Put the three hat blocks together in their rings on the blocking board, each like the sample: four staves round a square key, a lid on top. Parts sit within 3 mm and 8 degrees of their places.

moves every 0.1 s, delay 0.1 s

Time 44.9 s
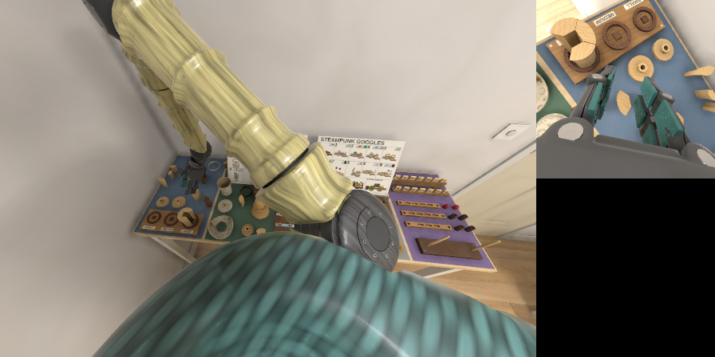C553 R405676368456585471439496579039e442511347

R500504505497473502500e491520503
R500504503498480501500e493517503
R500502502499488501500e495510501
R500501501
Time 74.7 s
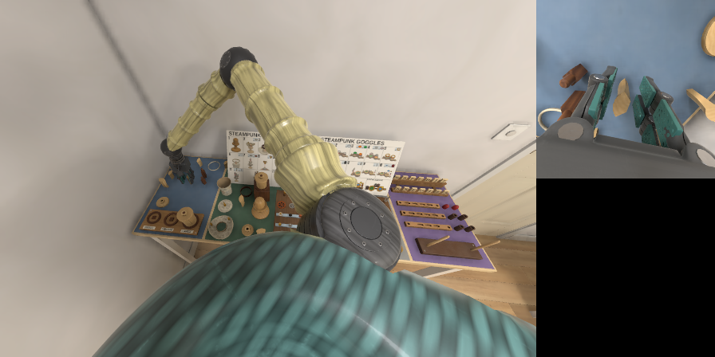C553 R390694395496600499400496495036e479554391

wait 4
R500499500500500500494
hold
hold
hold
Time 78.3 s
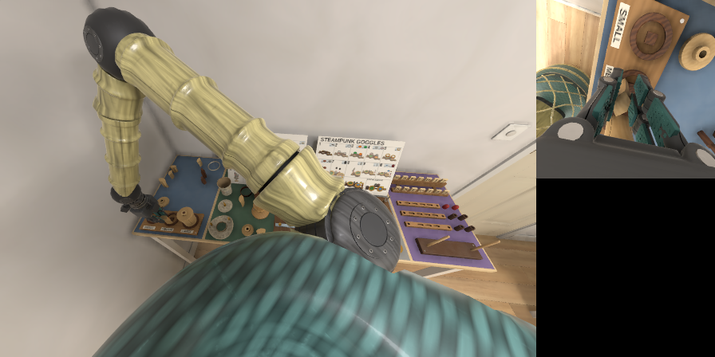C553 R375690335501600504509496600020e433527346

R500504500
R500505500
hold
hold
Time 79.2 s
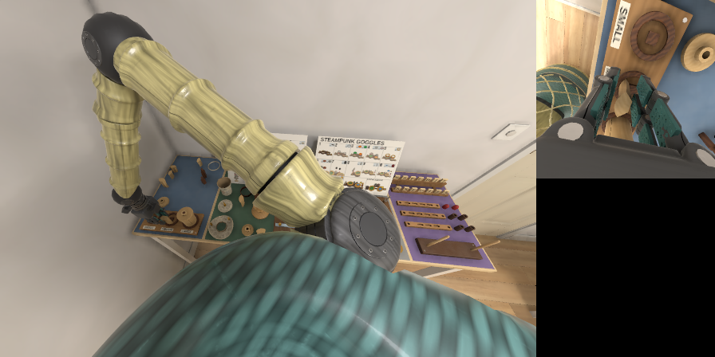C553 R375691335501600505509495600028e432528346

R500500501
hold
R500495500
R500485499
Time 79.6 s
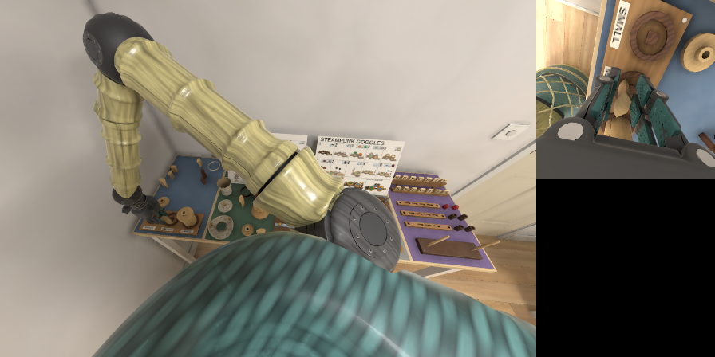C553 R375691336501600505509495600026e432528346

R498475507500501500500e514486510
R494468521499503500500
R490471536498504500510
R487481547497504500500
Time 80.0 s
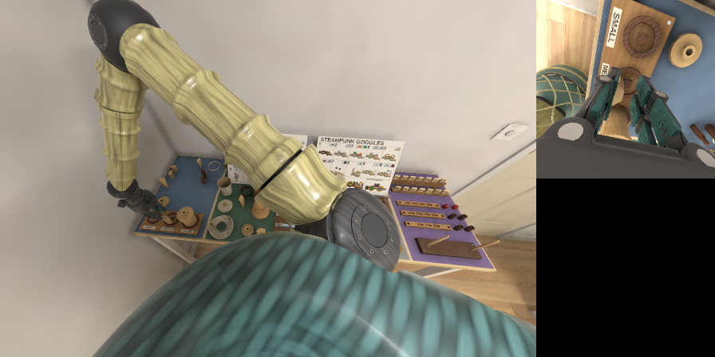C553 R374682340501600504511496599026e438523351

R485493552497505500500
R484499554497505500500e518527531
R484504554498505500500e515532528
R484507554498506501500
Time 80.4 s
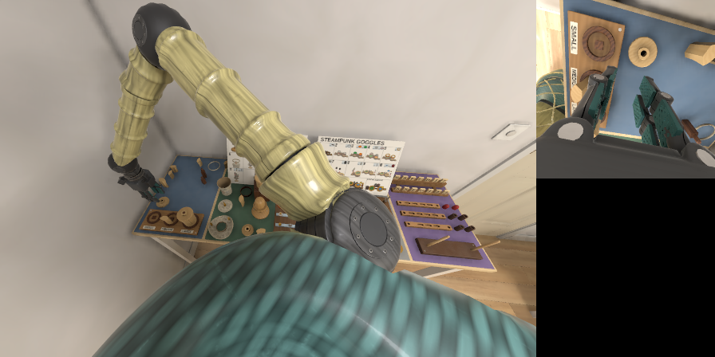C553 R368677361502600500517500598036e448529364

R485509552498506501500
R485511550498505501500
R487512541499504501500
R491512529499503501500
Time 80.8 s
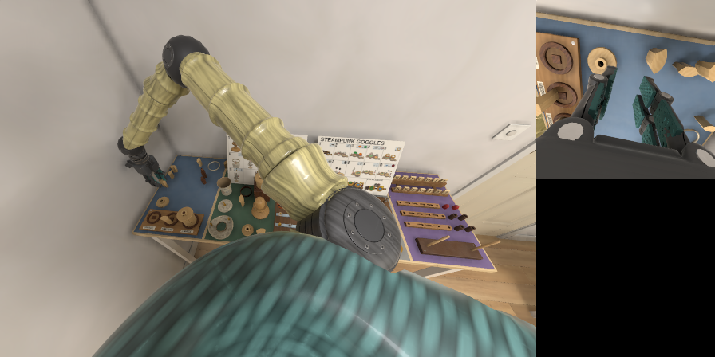C553 R361681384501600496525504597036e451544372

R495509516
R498504506
R498500500501500501500
R499499499
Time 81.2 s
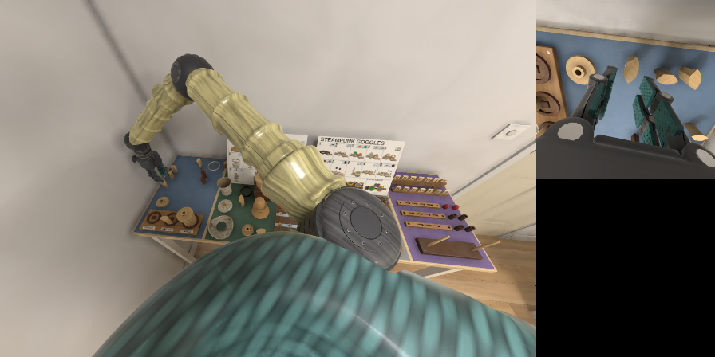C553 R359685392501600494528505596036e451552373

hold
R500503500
R499511500
R499516499
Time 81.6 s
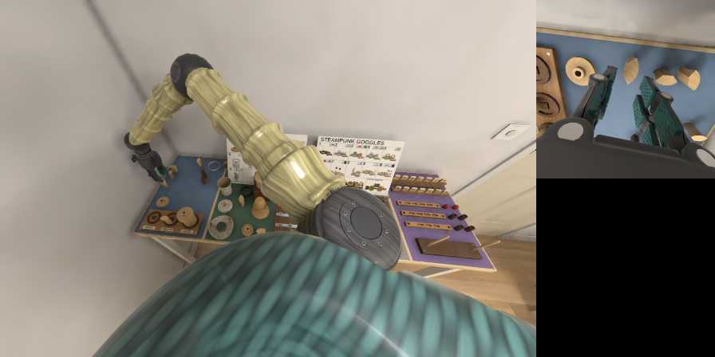C553 R358685392500600495528505596036e450552373

R500518499e499515501
R500516500
R500513500
R500508499
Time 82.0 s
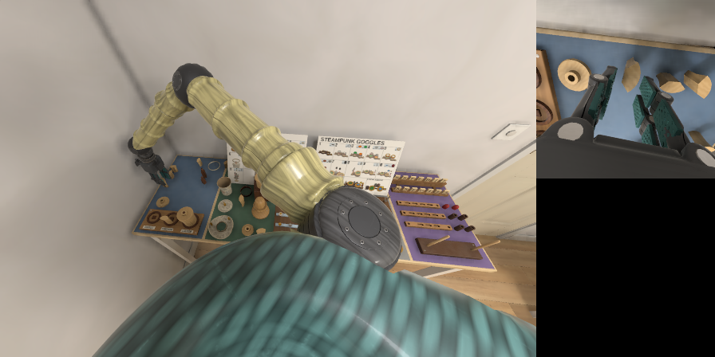C553 R358692392500600495528505596036e449558373

hold
hold
R500499500500500500478
hold
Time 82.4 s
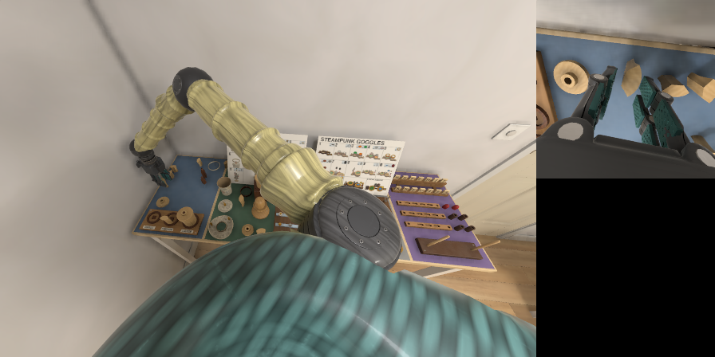C553 R358694392500600495528505596036e449560373

hold
hold
hold
hold
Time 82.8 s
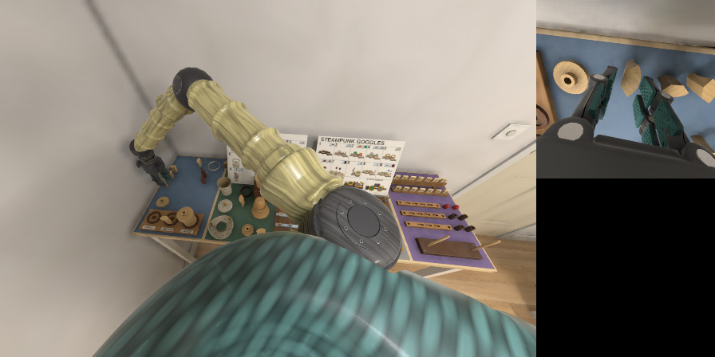C553 R358694392500600495528505596032e449560373

hold
hold
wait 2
R501492498
R503484495500499500500
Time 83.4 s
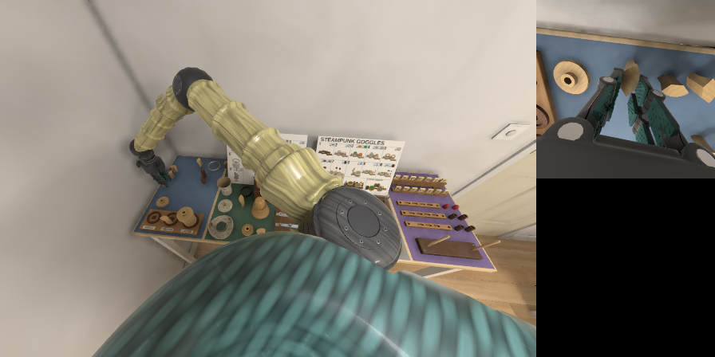C553 R358694392500600495528505596020e449560373

R509480484500498500500
R517482470500497500500
R522485462500496500500e508466500
R524489457499495499500e508470499
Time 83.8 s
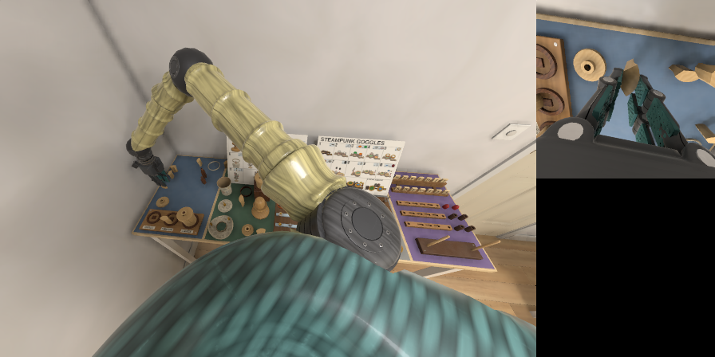C553 R363686384499600495525505597020e451549373

R526494456499495499500e506473497
R526496456499495499500
R525497455499495499500
R525499455499495499500
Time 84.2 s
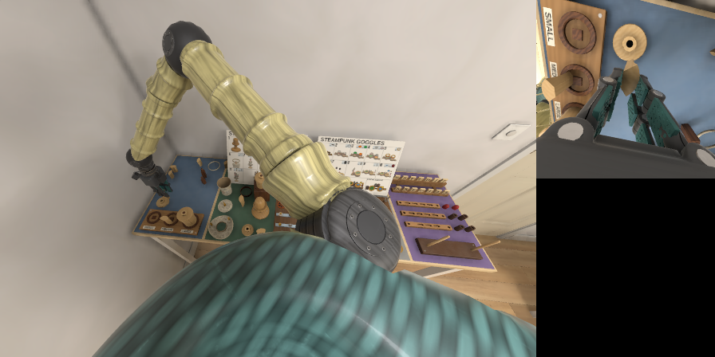C553 R374684365500600495517505598020e454536371

R524502457499495499500
R522504462499495500500e494487489
R516507473e494495493
R509508484499498499500
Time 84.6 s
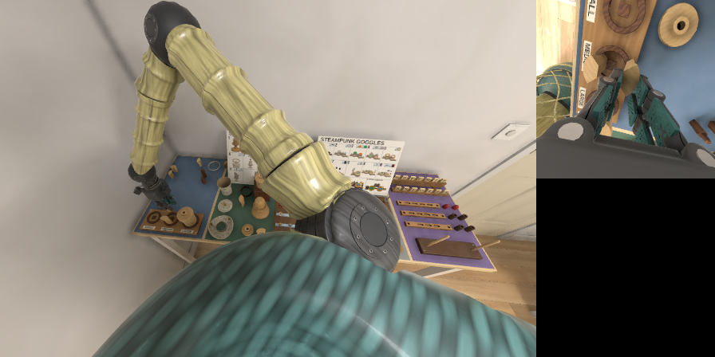C553 R383684350501600494511506599020e451527366

R503506493
hold
hold
hold
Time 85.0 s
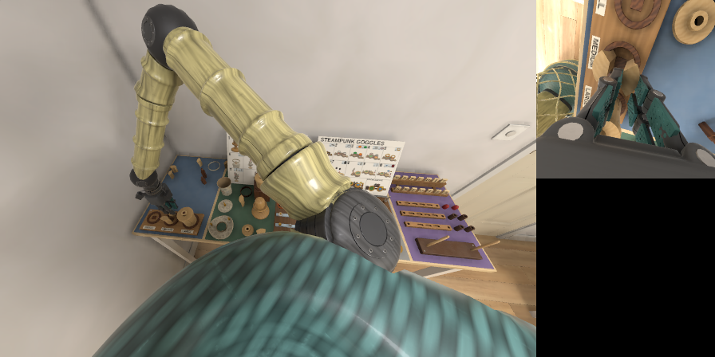C553 R386687345502600493509507599020e449528365

R500502500
R500504500
R500505500
R500505500
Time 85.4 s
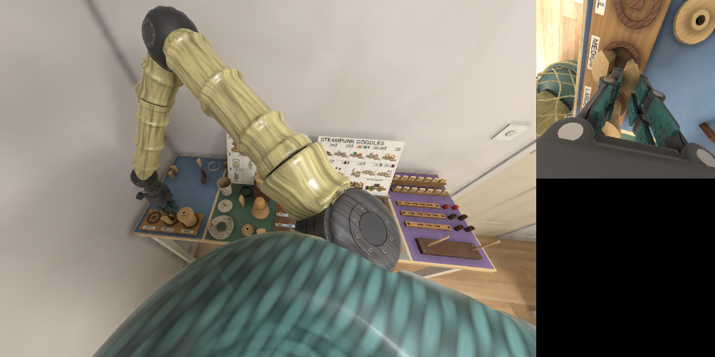C553 R386688345502600493509507599020e449529365

R500505499
R500505499
R500505500
R500504500
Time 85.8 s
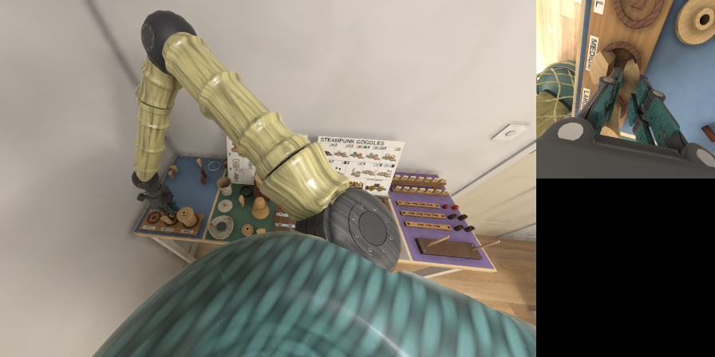C553 R386690345501600493509507599020e448531365

hold
hold
R500500500500500500515
R500500500500500500506
hold
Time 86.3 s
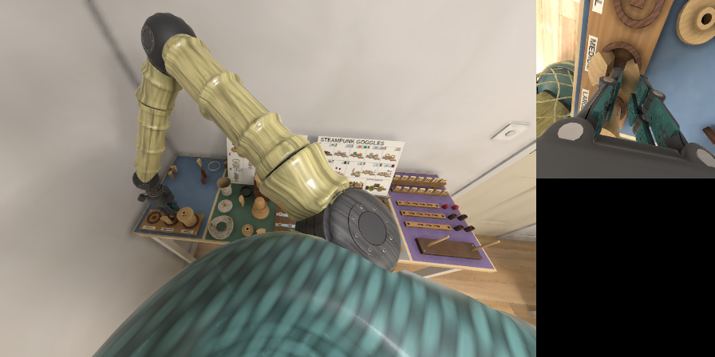C553 R386691345501600493509507599022e447531365

hold
R500498500
R500491500
R500481500
